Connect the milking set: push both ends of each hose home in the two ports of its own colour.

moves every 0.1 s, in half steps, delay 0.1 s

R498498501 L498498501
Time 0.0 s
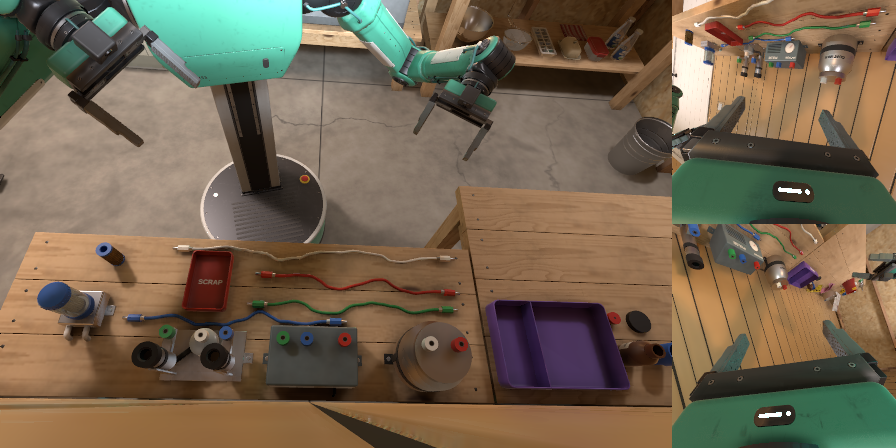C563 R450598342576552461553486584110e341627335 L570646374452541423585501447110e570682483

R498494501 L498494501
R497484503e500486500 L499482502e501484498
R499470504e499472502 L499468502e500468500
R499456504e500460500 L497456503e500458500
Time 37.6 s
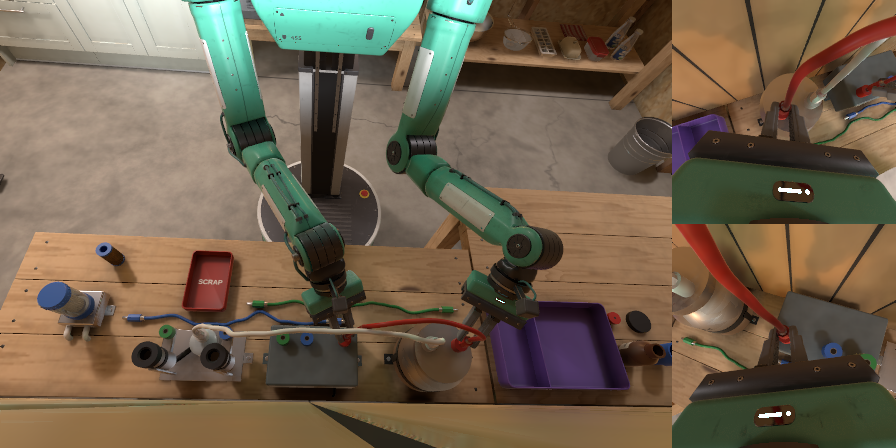C563 R521685278530576442411499454016e463669390 L578673276470576443412501548015e560667386

R500536504 L498532502
R498540504 L498542502
R500550504 L498552500
R500554504 L498556500
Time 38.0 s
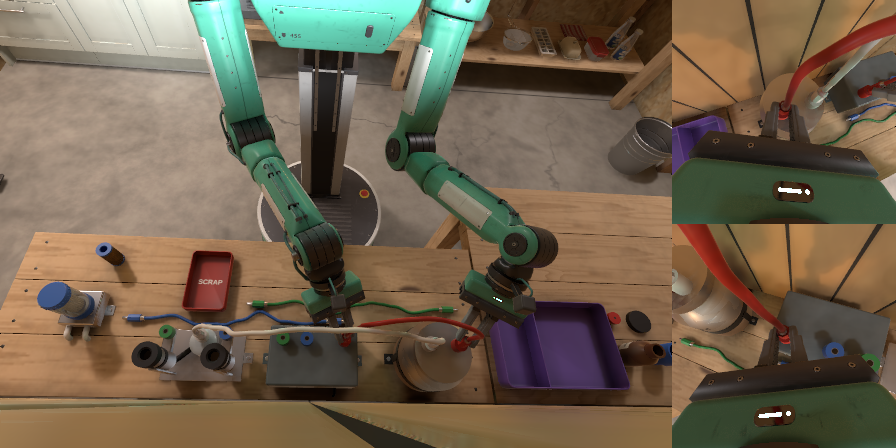C563 R521686278530573439411499454016e463669391 L578673276470574440412503547016e560668387

R500556504 L498558500
hold
R500546504 L498544502
R500530504 L498526502e494498494
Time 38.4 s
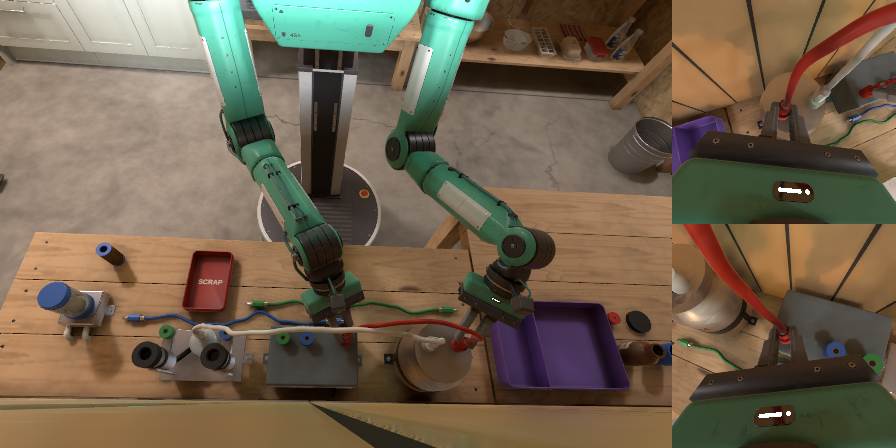C563 R521687278530573439411499454016e463669391 L578675276469573439412502547016e560668388

R500510504 L498508502
R498496504 L498494502
R500486504 L498484502
R500484506 L498482504
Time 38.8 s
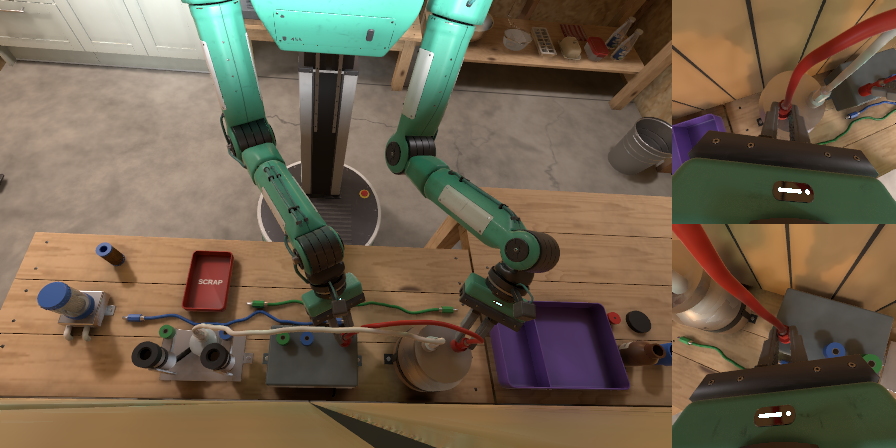C563 R521687278529577443411500454016e463669390 L578675276469577444412500548016e559668386

hold
R500490506 L498486504
R498494506 L498490504
L498492504
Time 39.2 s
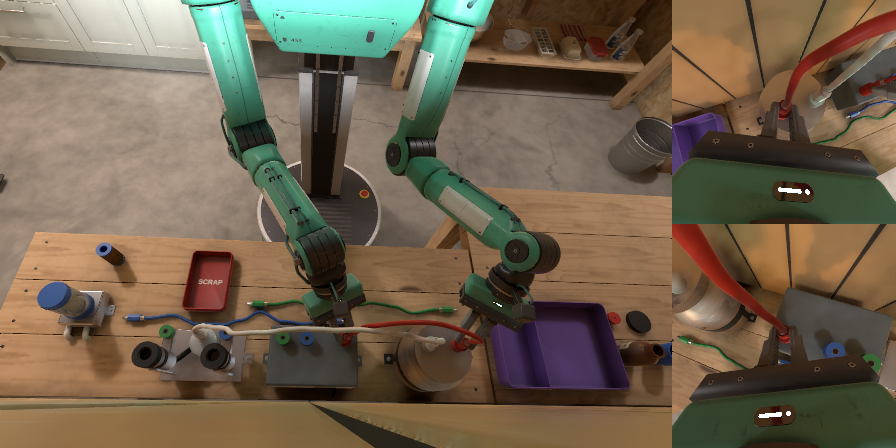C563 R521687278529577443411499454016e463669390 L578675276470577444412500548016e559668386

hold
hold
R498496504 L498496504500500500500
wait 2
R498496504500500500500
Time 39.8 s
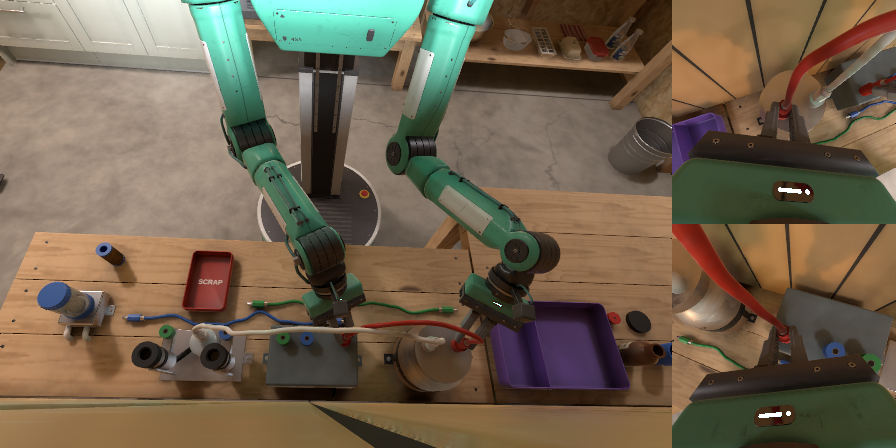C563 R521687278529577443411499454016e463669390 L578675276470577444412500548016e559667386

hold
hold
hold
hold
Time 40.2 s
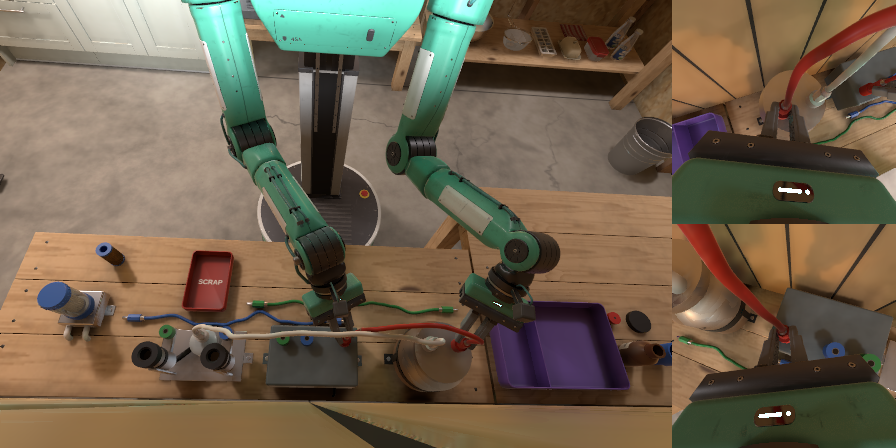C563 R521687278529577443411499454016e463669390 L578675276470577444412500548016e559667386

R498498502500500500516 L498496502500500500516
hold
hold
R498500502
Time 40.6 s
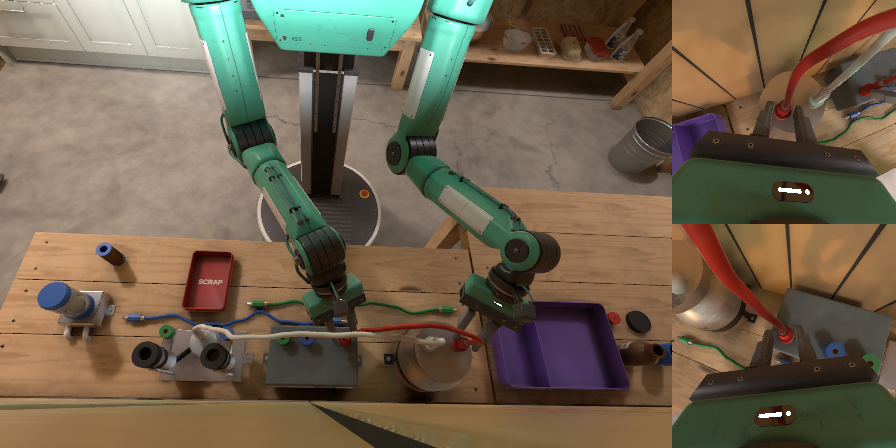C563 R521687278529577443411499454032e463669390 L578674276470577444412500548032e559667386

R496498506 L502500508500500498500
R483490526498496504500 L509492526498502494500
R471484545496492512500 L517484544496506488500
R463484551495488528500 L519488552495510474500
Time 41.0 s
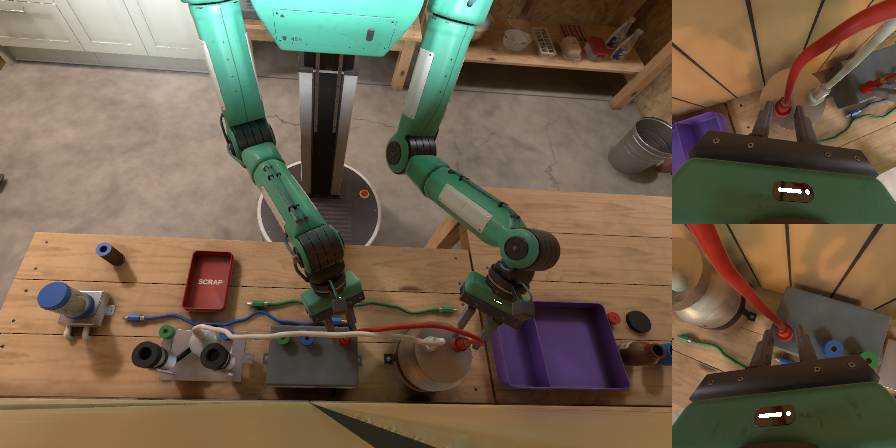C563 R519686281528577443412496452032e460671393 L580674279472578444413504549032e561669389

R459488547497484540500 L517496550495514460500
R455496539499484546500 L513506544497516454500
R453500535501484548500 L511512538501516454500e527516541
R451500531503482546500 L511514536505516454500e527514537
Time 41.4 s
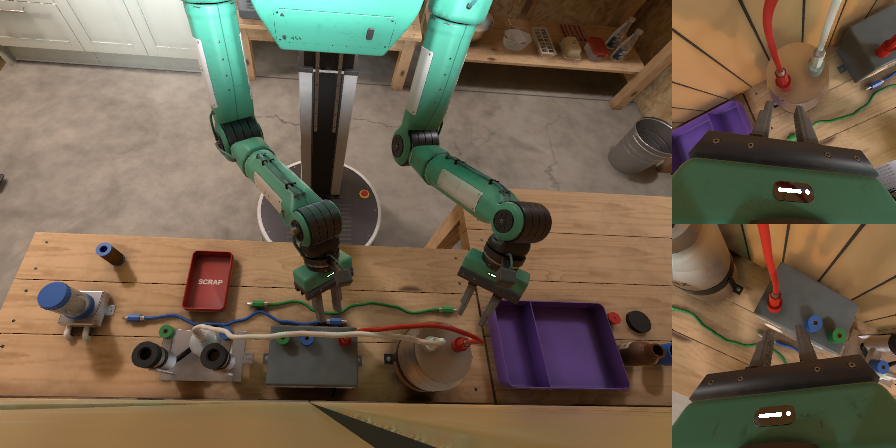C563 R510684291510582443423470443032e452671393 L583674290490582444424530557032e567674400

R449502527507482546500 L507516536507514454500
R447506525511484546500 L507520534509514454500
R447508523513486544503 L505522530511514456503
R447510521515486544500 L505524528513514456500
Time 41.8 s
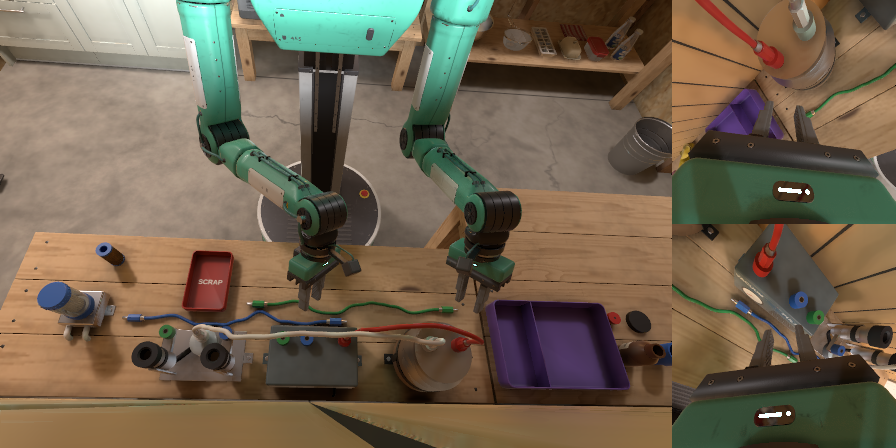C563 R499685296488585448445451432032e445670389 L585678297513585449445549567033e574676407

R448510519517486544506 L507526526517514456506
R450512517519486542500 L505530524521514456500
R450516515521486543508 L505532522523512459509
R450518513525486541500 L506532520525512461500
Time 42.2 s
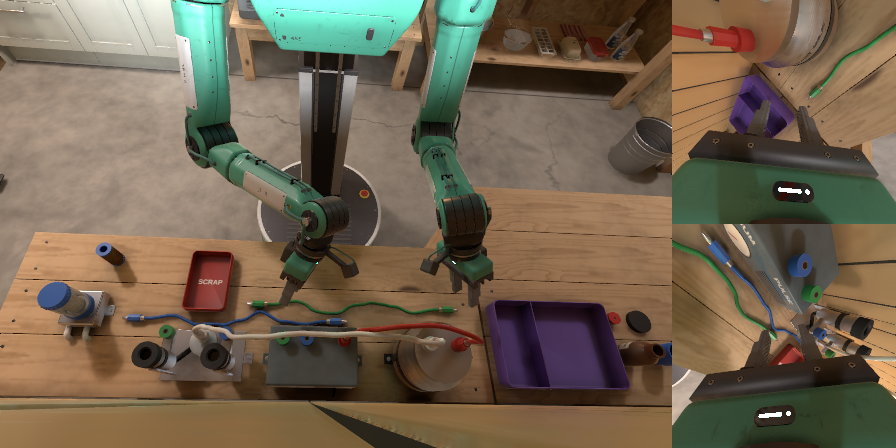C563 R488689300465583457471446421049e439667384 L587684302536583458470553579049e581676409

R452518511527486539508 L506534518527512463508e514496488
R456522509529486537500 L506536516529512463500
R458526509531488537506 L506538514531512465505
R462528507533488535500 L508538512533512467500
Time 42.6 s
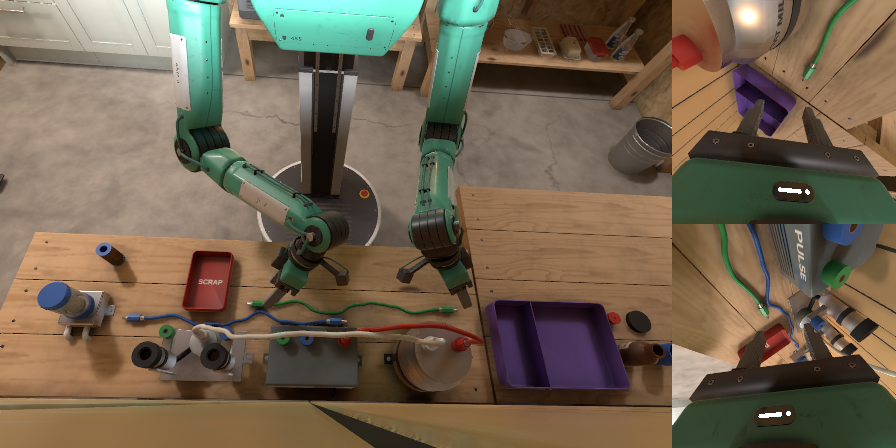C563 R478694302445577469495459409063e437663378 L588692306556577471492540591063e585675406

R466532505535488531500e524498493 L506540508535510469500
R472534501537488529500e550510509 L504544506537510471500
R480538504537488527500e556508509 L504544504537510475500
R488536502530490519500e542498497 L502542502530508483500
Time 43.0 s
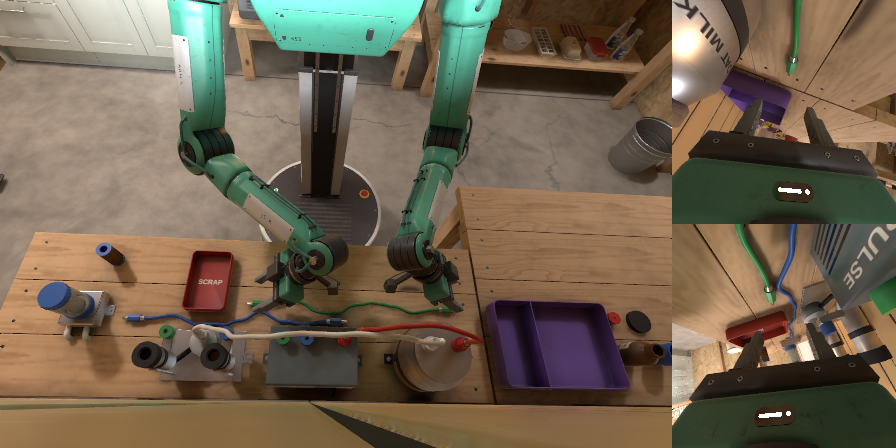C563 R471701302429569483510486401063e445664378 L590702307572568486506514599063e585673400

R494532500520494512500e526492489 L500532498520506488500
R496518500 L498516500510502494500
hold
L498498504500500502500
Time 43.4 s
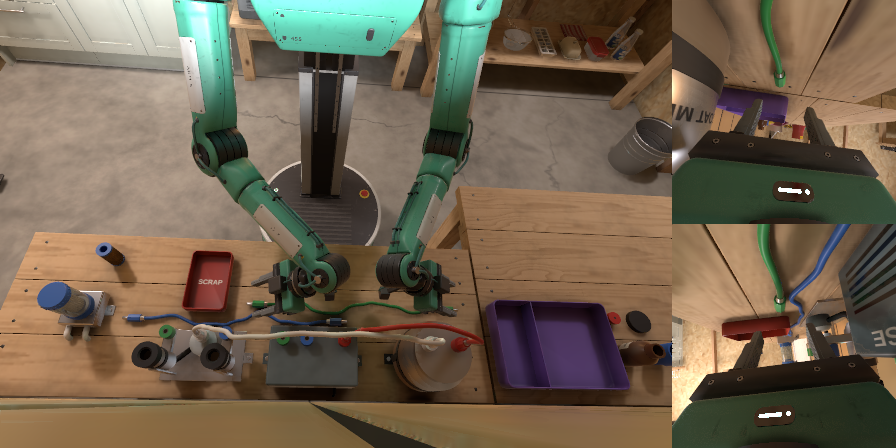C563 R470707302424564489515500401063e448663377 L590708306576564492510500600063e584672397

R500496502500500500500
hold
R500502500500500500467 L500502500500500500483
R502518502500504500500 L502518496500502498500
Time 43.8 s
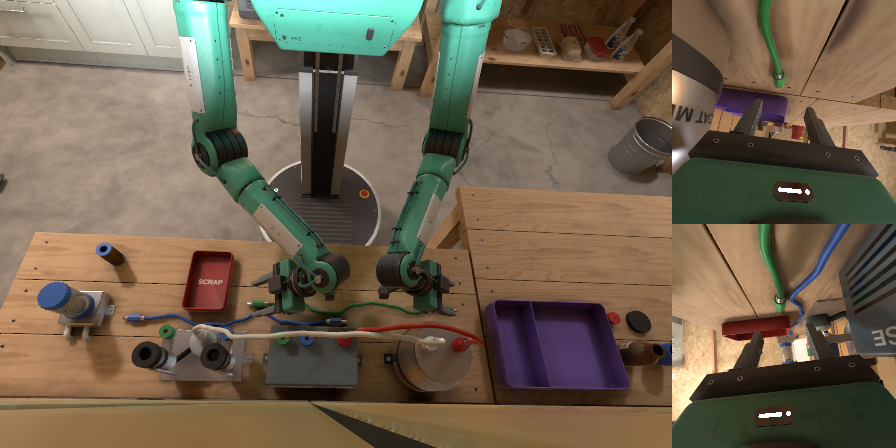C563 R470707302424564489515500401063e448663377 L590708307576565492510500599063e584672397

R504528502500506500500 L504530492500504498500
R502528502500504500500 L502530494
R500522502 L500522500
R500518502 L498518502
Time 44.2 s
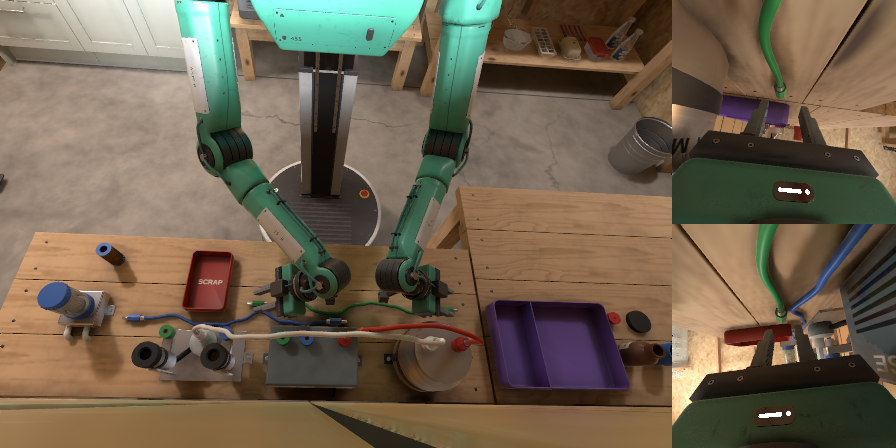C563 R470713302424564491512500401030e452662377 L591714305576564491512500599046e584672396

R498512504500500500496 L498514502
R498506508 L500512502
R498502514500500500496 L500508502500500500497
R500498516 L500504502500500500497
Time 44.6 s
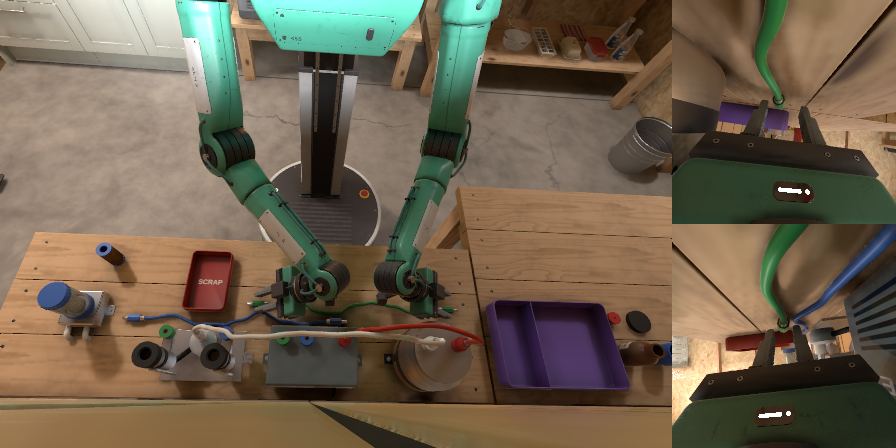C563 R470716303424564492512501401023e452663378 L591718305576564491512500599046e583672396

R500498514
R500500510
R498504504 L498500502
R498510502 L500502502
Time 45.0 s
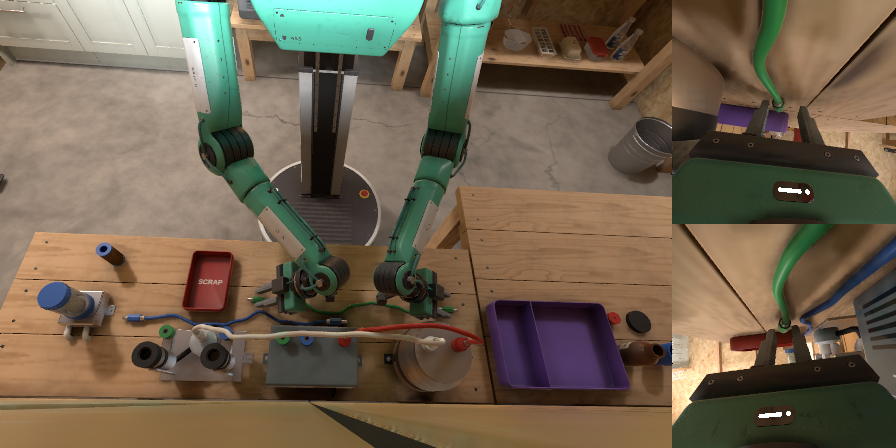C563 R470716305424564491512501401023e451664379 L591718305576564491512500599043e583672396

R500510502 L500504502
R500506502
hold
hold
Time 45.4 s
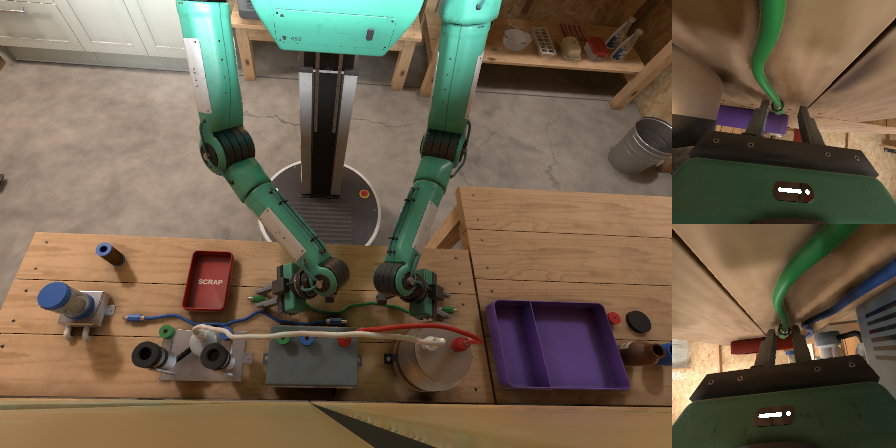C563 R470718305424564492512501401023e452664379 L591719305576564491512500599043e583672396

R498498502500500500477 L498498502500500500460
L498498502500500500460
L500498502500500500460
hold
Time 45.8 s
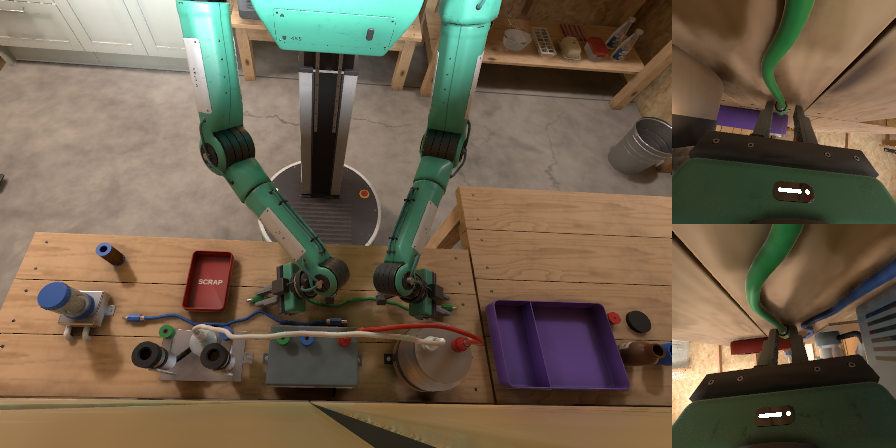C563 R470718305424564492512501401016e452664379 L590719305576564491512500599017e583672396

hold
hold
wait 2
R500478502496500498500 L498474502496500502500
R500456502490502494500 L498452502492498506500
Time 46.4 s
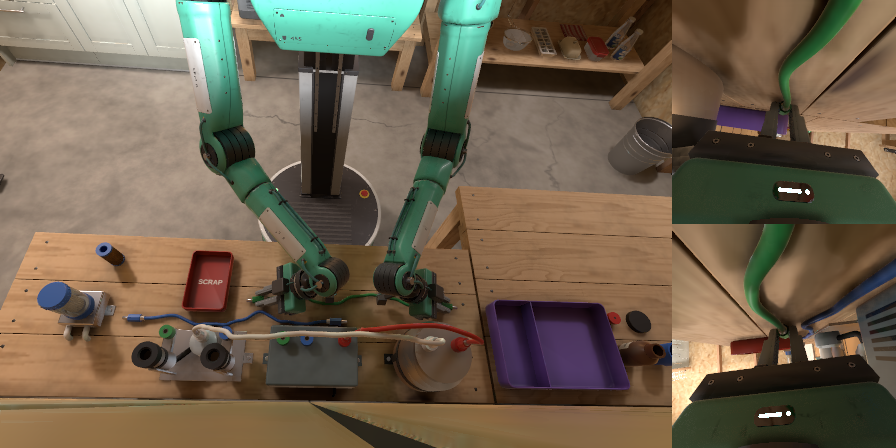C563 R470716305424564491512500401016e451664379 L590717305576564490512501599016e583672397

R500446502482506490500 L500440502482496510500
R498446502474508485500 L500440502474494515500
R498448502470508481500 L500442502472492519500
R498450502470508479500 L498444502472490519500
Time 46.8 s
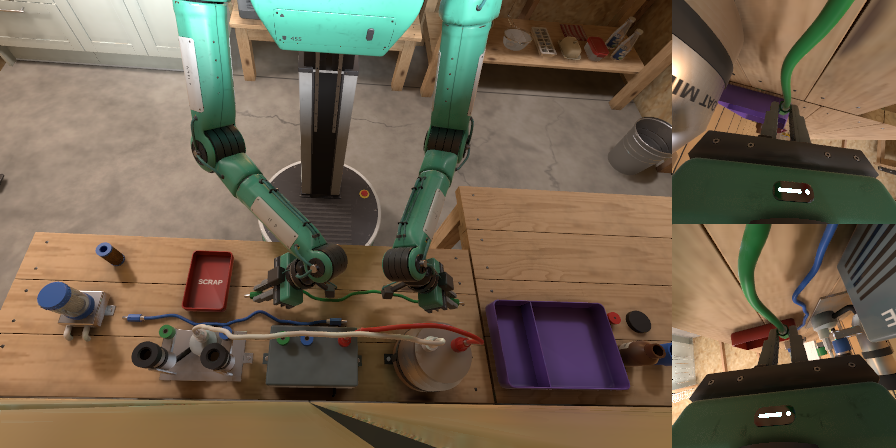C563 R470705305431570483506481402016e444667383 L590705305569570482506519598016e586673402

R498454500472508479500 L494446500473490521500
R494458498474508479500 L486452500473492523500
R488460496475510477500 L474456495473492523500
R482462494477510475500 L460458493475492523500
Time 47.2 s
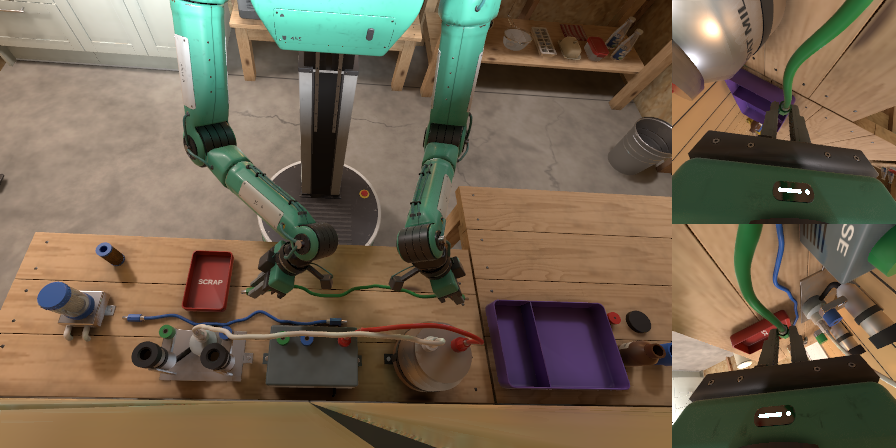C563 R469695304442576472494462408016e438669388 L587694305558576471495539592016e585675406

R476466489477508473500 L444460489477492525500
R470470485477508473500 L434464484479492528500
R466472483479510471500 L424466482479490530500
R464472481481510472500 L416468480481490530500
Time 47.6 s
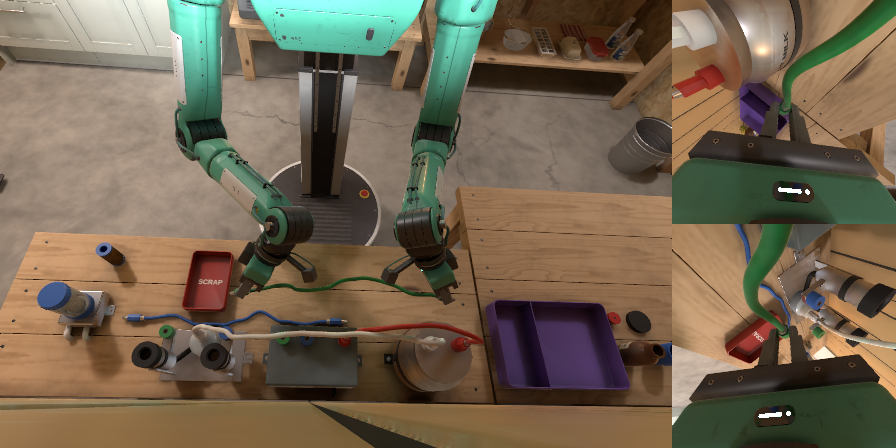C563 R463689301456582462479450416016e432670393 L574687301544581462479551584016e575676405

R460474479483510472500 L409472478481492530500
R458478479483510470500 L403476478483492530500e424494488
R457482477485510470500 L399478478485490532500
R455484477487510470500 L397478475485490532500
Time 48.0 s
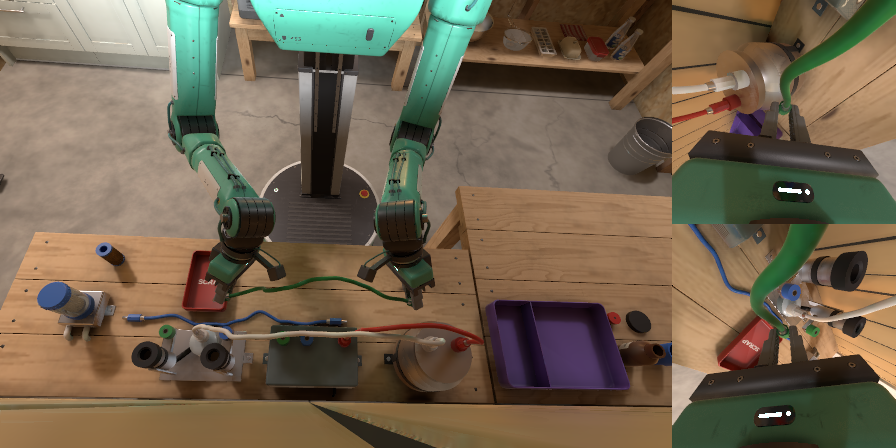C563 R454684296472584454461446425016e427671398 L553682296528584454461554575016e559674403

R457486477487510470500 L397482473487492530500e467486475
R457486475487510470500 L397488475489492532500e497486464
R459490475491510470500 L399490476489492532500e499486464
R459492477493510470500 L399492476491490534500e501484462
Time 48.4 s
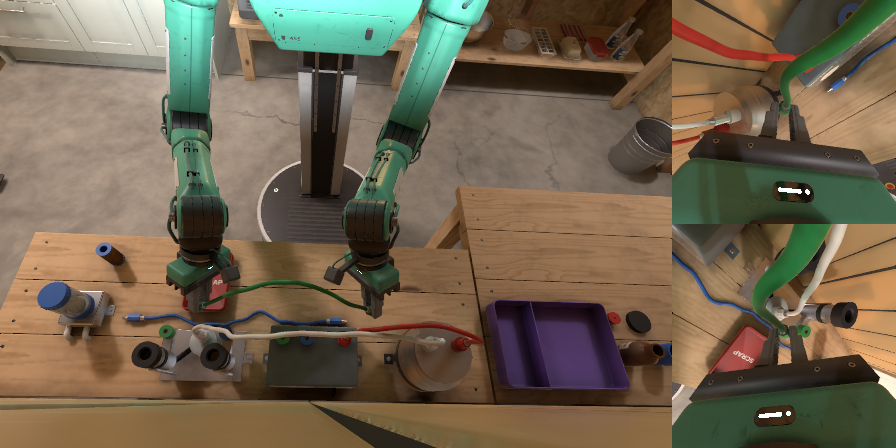C563 R444681290489585448443452433016e423672401 L530679290512584448444549567016e554671397

R456494479493512468500 L397494475493490534500e507482456
R457498479493512468500 L401496478495490534500e501482460
R460500479495512468500 L406500480495490536500e495484466
R464502481497512466500 L412502482497490536500e493484472
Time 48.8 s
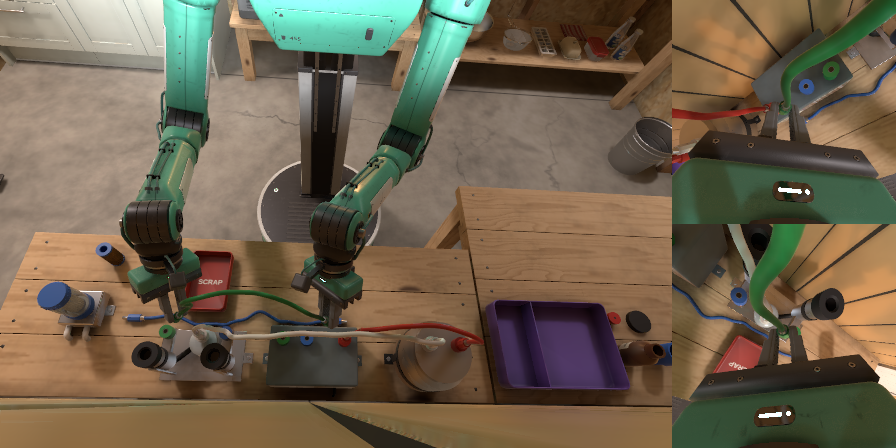C563 R434681285505583445427465441016e422671402 L507679284495583444428535559016e554668389

R468504483497512466500 L422504484499490536500e491486478
R474504487499512468500 L434506486499490536500e492490482
R480504492503512468500 L450506491501490534500e498494488
R486504496503512468500 L464504495503490532500e492498498
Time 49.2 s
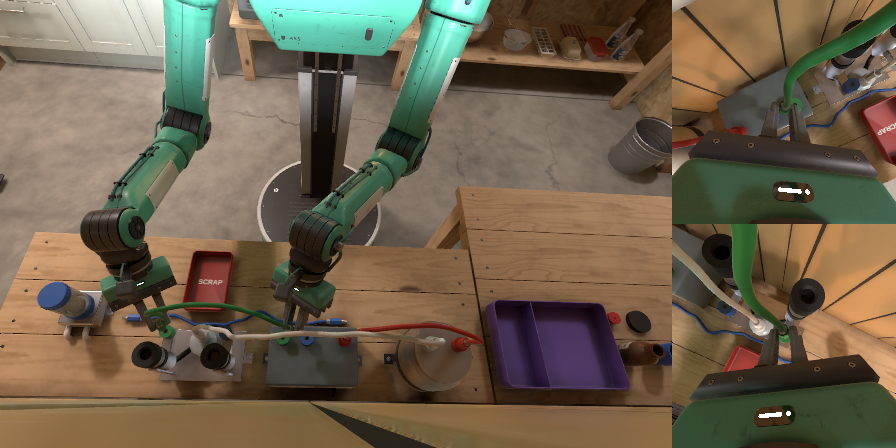C563 R427683281522580443416486448016e423671400 L492680280479580443416515553016e553666385

R492504498503512474500 L480502498503490528500e492502506
R498502502502508482500 L494502502504492520500e506502502
R502498502502504490500 L502500502502496512500
L504498502
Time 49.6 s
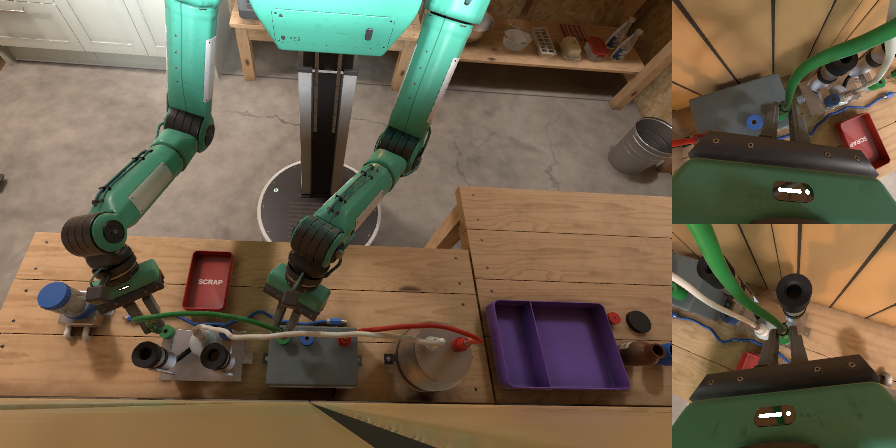C563 R426683281530577443412500453016e425672400 L489681280470577444412500548016e553666386

hold
hold
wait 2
R504496502
R506496502 L504496502
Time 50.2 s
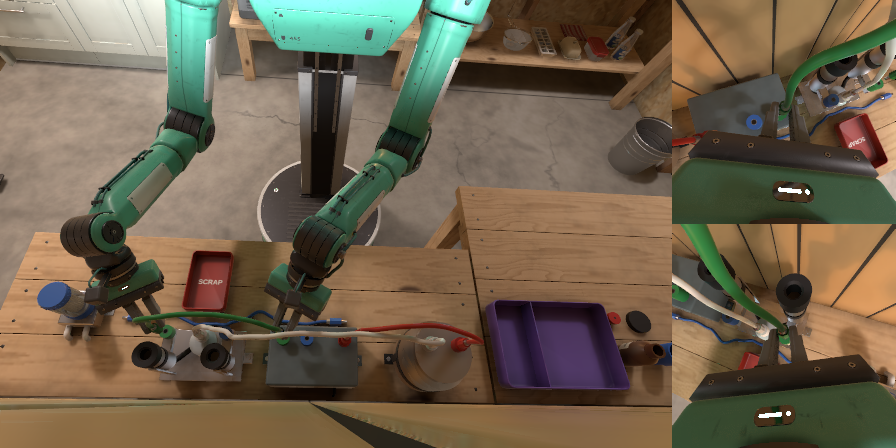C563 R426683281530577444412500453016e425672400 L489681280469577444412500548016e553666387

hold
L504498502
hold
hold
hold
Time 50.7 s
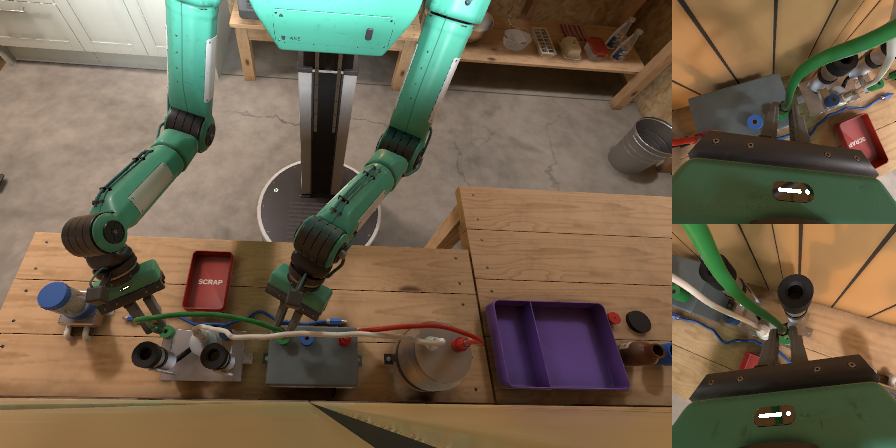C563 R427683281530577444412500453016e425672400 L490681280469577444412500548016e553666387

hold
R502504506 L502508502
R502510508 L502518500
R502512506 L502518500
R502510502 L502512502
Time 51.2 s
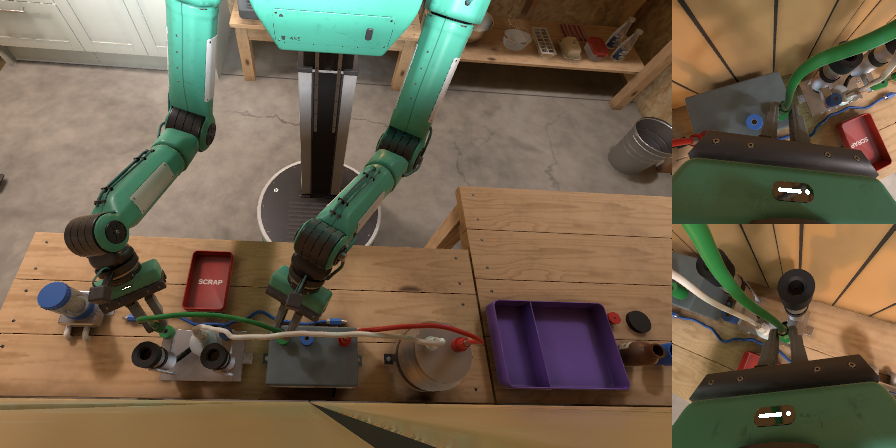C563 R426685282530577444412500453016e425672401 L490684280469577444412500548016e553667387

R502512500 L502510502
R504512502 L502512502
R504514504 L502514502
R502514502 L502516504
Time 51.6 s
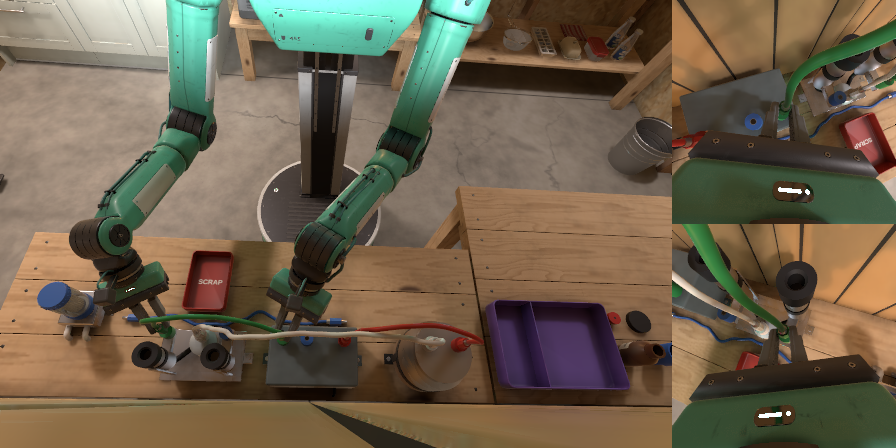C563 R427688281530577443411500454016e426672402 L490687280469577443412500548016e554667388

R502514502 L502514502
L502512502
hold
hold
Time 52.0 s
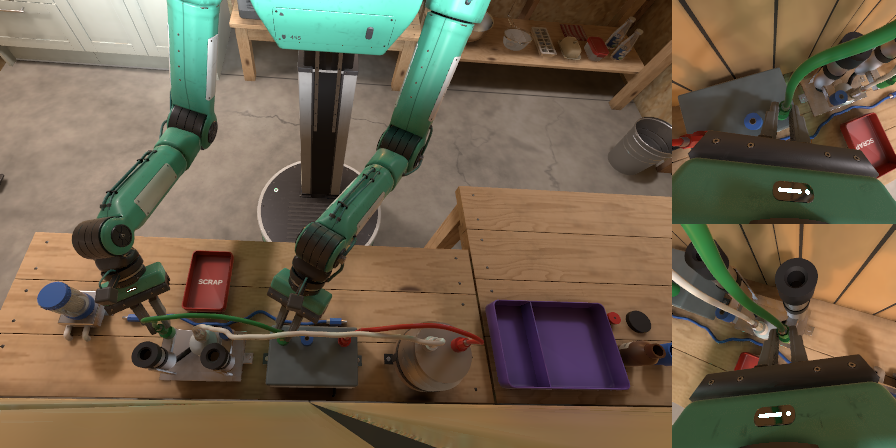C563 R427689281530576443411500454016e426672402 L490688280469576443412500548016e554667388

R502520502 L502522502
R502532504 L502534502
R502542504 L502542502
R504552502 L500552502
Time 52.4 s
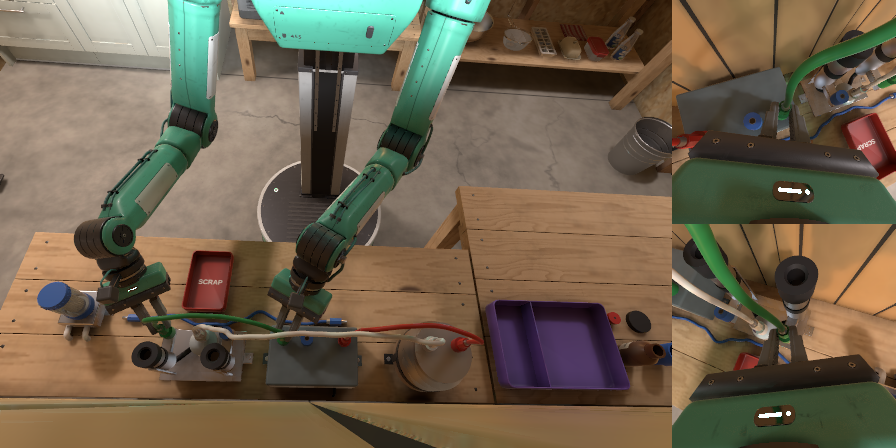C563 R426690282530574440411499454016e426673403 L490689280468574441412500548016e554668389

R504554502 L500556500
R504550504 L500552502
hold
R504546504 L502548502
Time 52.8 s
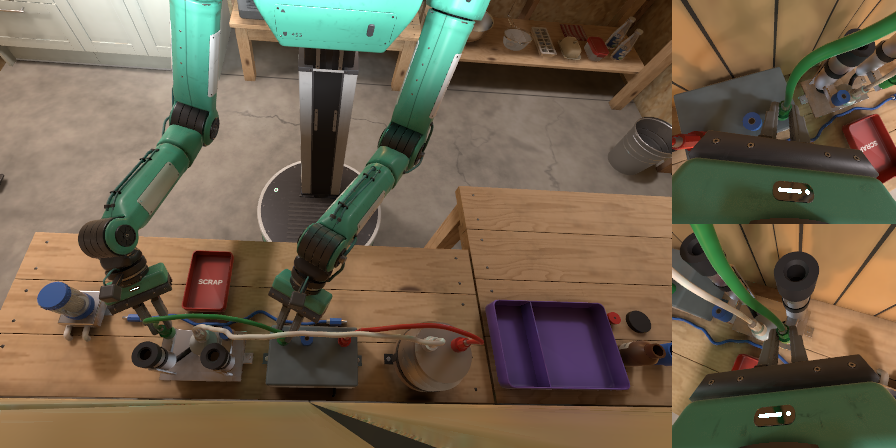C563 R426691281530573439411498454016e426673403 L490690280468573440412501548016e554668389

R504528504 L502532502
R502510502 L502512502
R502496502 L502498502
R502486502 L502488504
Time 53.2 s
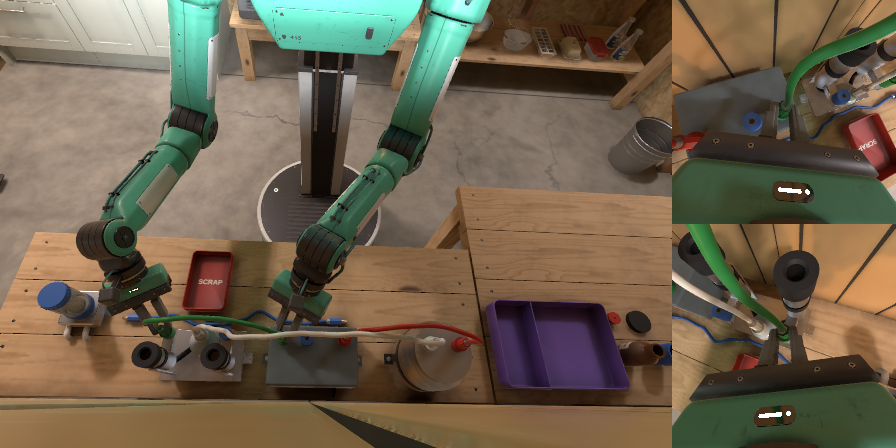C563 R426691281530576443412500453016e425673403 L490690280469576443412500548016e554668389

R502484502 L502486504
L502488504
R502488504e508498494 L502492504
R502492504 L502496504
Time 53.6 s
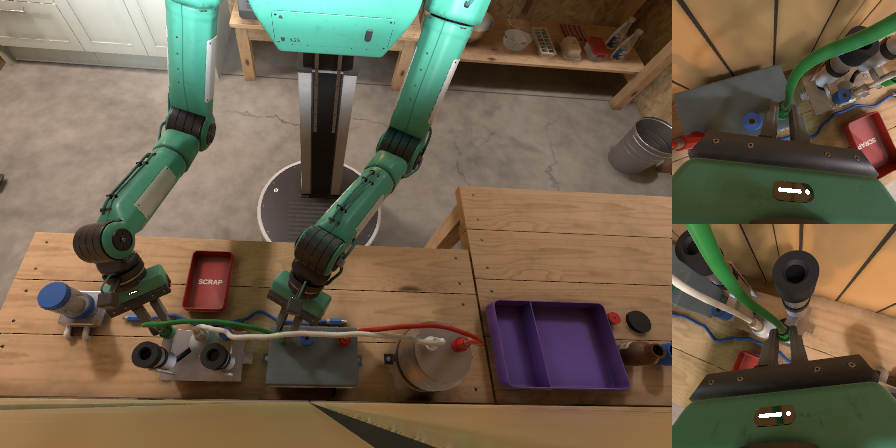C563 R426691281530578444412500453016e426673402 L490690279470577444412500548016e554668388

R502494504
hold
hold
R502496502500500500500
hold
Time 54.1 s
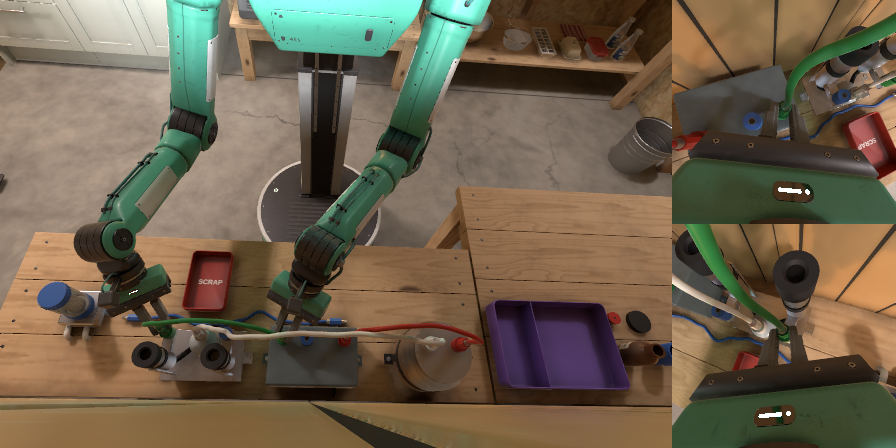C563 R426691281530577444411500453016e426673402 L490690279470577444412500548016e554668388

hold
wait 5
R502496502500500500516 L502498502500500500516
hold
hold
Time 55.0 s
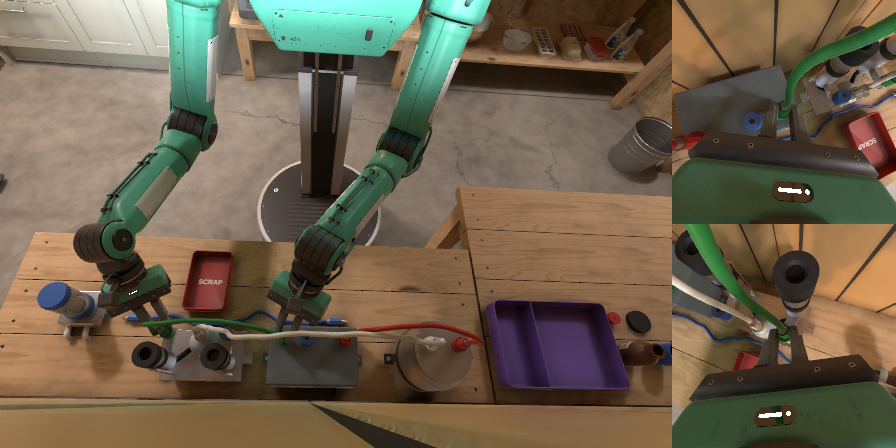C563 R427691281530578444411500453032e426673402 L490689279470577444412500548032e554667388

hold
R500498508 L506498506
R493490526500496502500 L515490526498502494500
R489482542502490506500 L523484545496508488500
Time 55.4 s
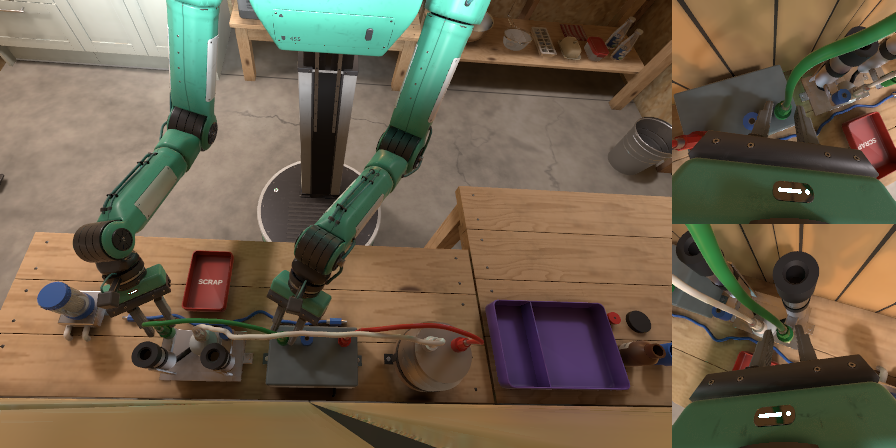C563 R426691282530578444412500453032e425673403 L490689280470577444412501548032e555668390

R489480548504482512500 L527484549497516476500
R495482544508474518500 L527486545497522464500
R501488536512470520500 L527490539497524458500
R505488532512472520500 L525492535499524458500
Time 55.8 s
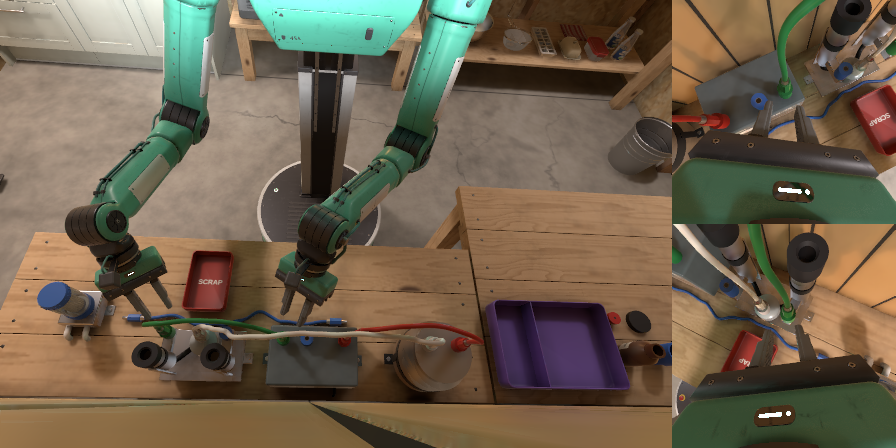C563 R424687292529583452420493440032e417671406 L496686290479581445421520559032e562670390

R509488530510472520500 L527494533501524458500
R513490530510472520500 L525492533503526458500
R513492528512470520500 L525496531505526458500
R515494524512470520500 L525496527507524460500
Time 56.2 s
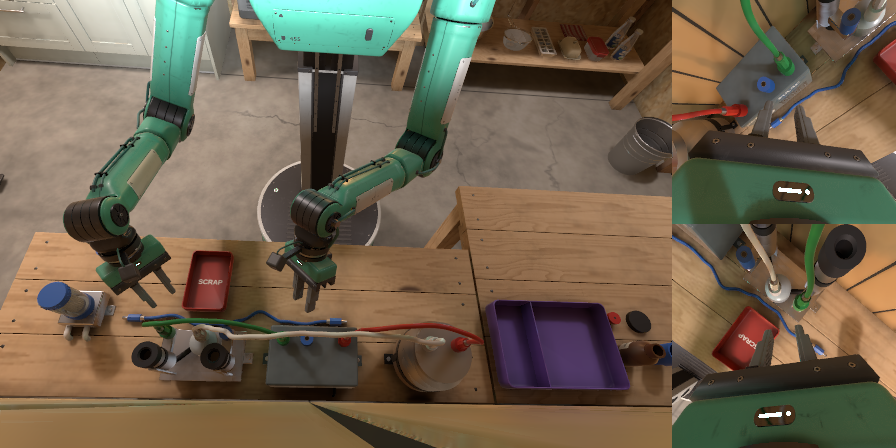C563 R426686298524590465437487424032e410669405 L501685297496585448444541572032e567668386

R518496520510472520500e486488480 L527500525509524460500
R518498518510472520509e490490480 L525502523511524460507
R520498518510472520500 L527504523515524460500
R518500516510472520513 L528506521515526462512
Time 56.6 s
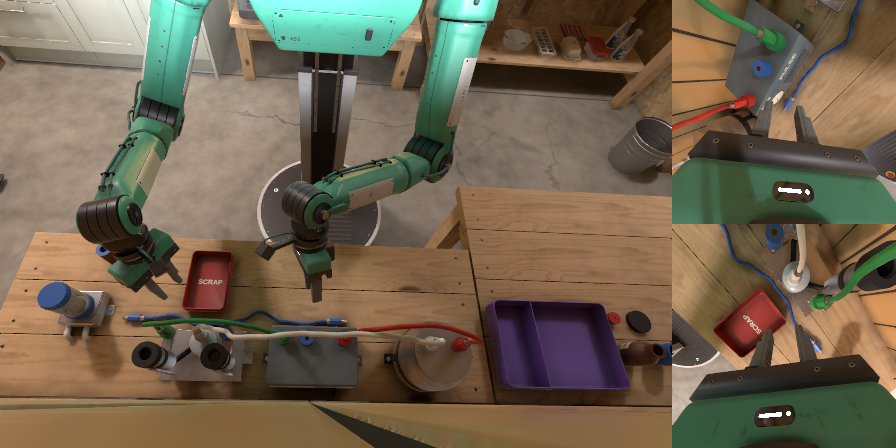C563 R429686302515596476457485411041e406666401 L506685302513588454473548583039e570665379

R518506514512472520500 L526508519517526462500
R516508512512472520511 L524512517519526464508
R516510510510472520500 L524514513521526464500
R516514508510472520508 L524518513521526466506
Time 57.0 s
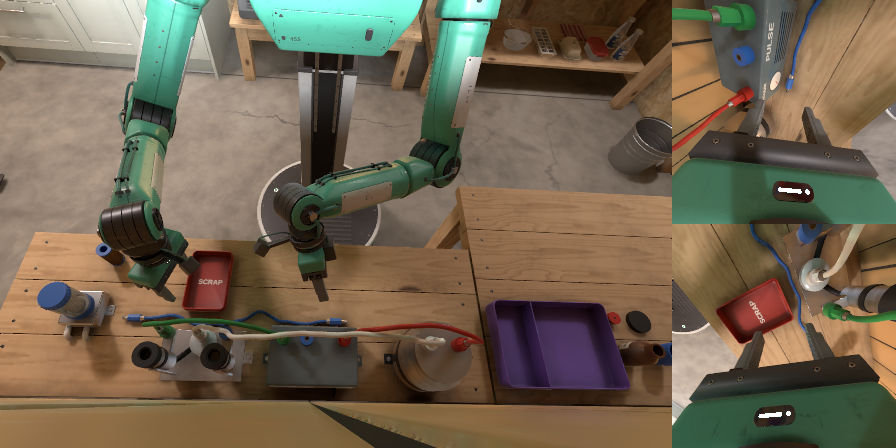C563 R433687305504599486479487403062e404663397 L511688306529587461503540592056e572661374

R512520506512472520500 L522522511523526469500
R510522504510470520500 L520526506525526469500
R508528504509470522500 L518532504527526469500
R506534500510472520500 L514536502525526473500
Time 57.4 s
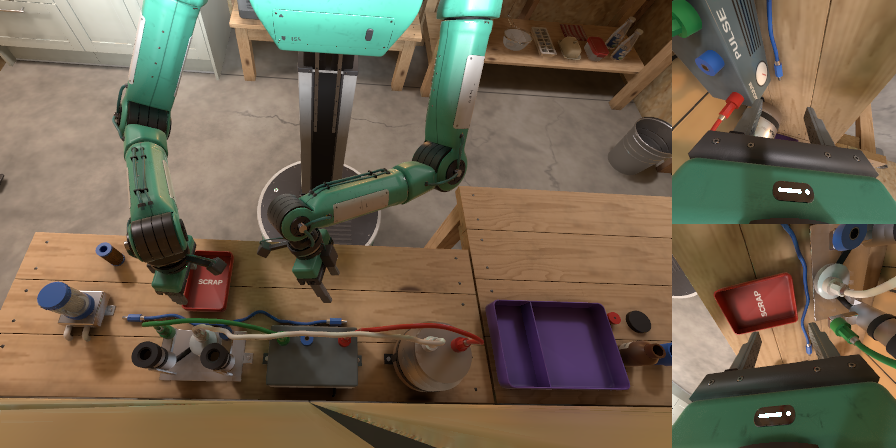C563 R435693305490599493503493400070e403660392 L516693307544585470530518594062e571657369

R506536500508478516500 L508536500520520480500
R504530498506484510500 L504530500514514488500
R504516500 L502516502508506494500
R502502502500498502500 L502504502
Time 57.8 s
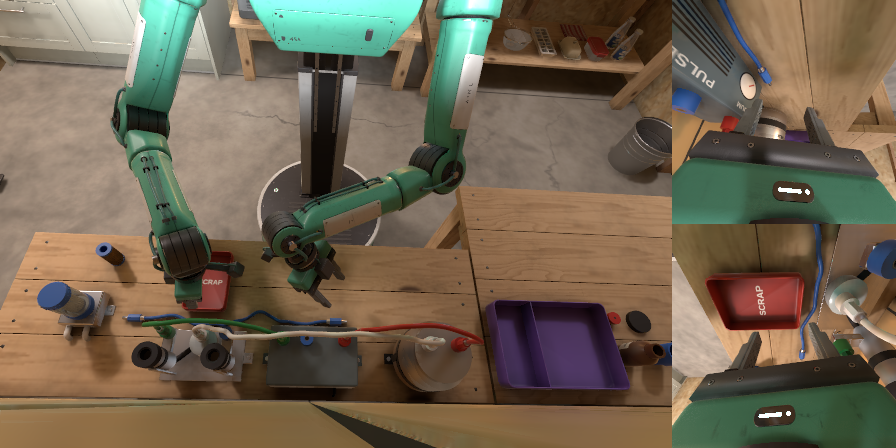C563 R436700305480598497518500402070e404659389 L517701307552582475544500590062e569655367

hold
hold
B500499500
B500490500
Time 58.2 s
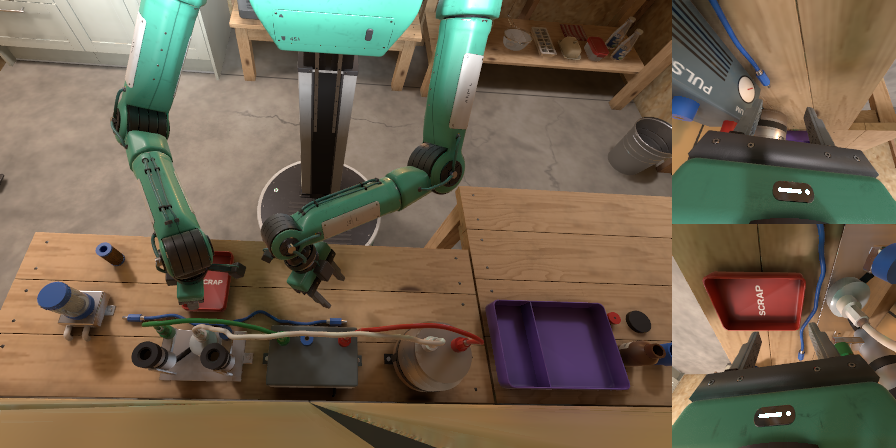C563 R436700305480598496519500402070e403659389 L517701307552582475543499590062e569655367

B499476499
B498461499
B498451499
B498446499
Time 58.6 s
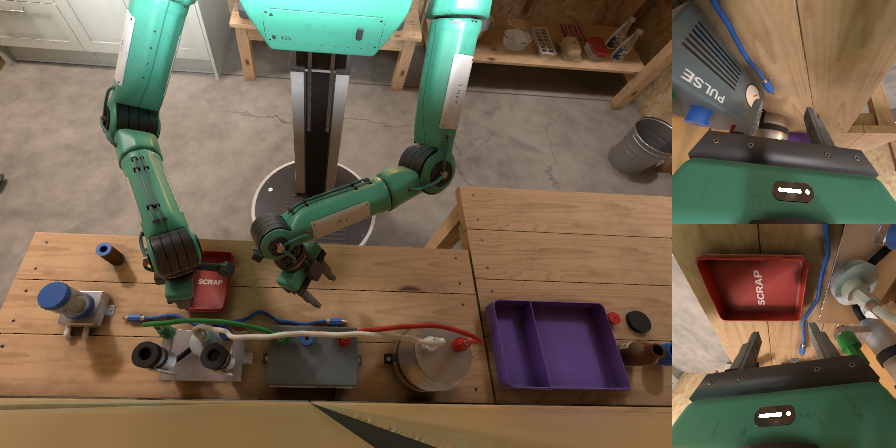C563 R424700305479598496518500402070e388659390 L505701307551582475544500590062e554655367

B498447498
B499454499
B499467499
B499482499
